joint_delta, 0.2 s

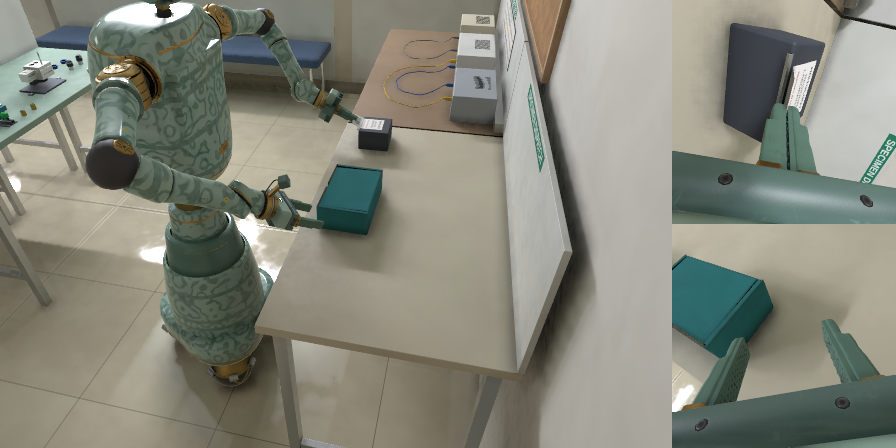R joints 98 67 -133 116 -30 -18 -61, 488 -245 158, 68 52 -52, 61 -79 0, 68. L joints 37 79 -81 108 -29 -42 43, 465 429 92, 89 1 -45, 45 0 89, 0. Torso joints 379. Base. Camera 772 -1173 919, -18 75 -63, 98 22 -2

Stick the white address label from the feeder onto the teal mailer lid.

R502499499500502499499500 L501499498498503506495499 B500500500
